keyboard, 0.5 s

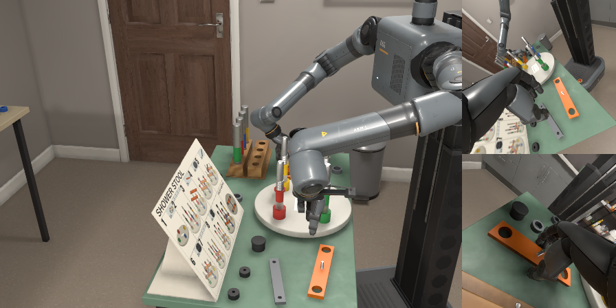R 206 900 1656, 1 100 0, 98 -1 -19, 57, tips 17 10 123, 27 83 124, 6 83 124, -13 41 66. L 182 683 950, 0 100 0, -18 0 -98, 36, tips 16 -20 124, 26 -73 125, 6 -73 124, -13 -40 66. Base. Camera 916, -1 46 89, 100 3 0

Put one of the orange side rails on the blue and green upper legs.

R> x22 thumb 1 17 -1 index -1 -11 -1 middle 0 -11 -1
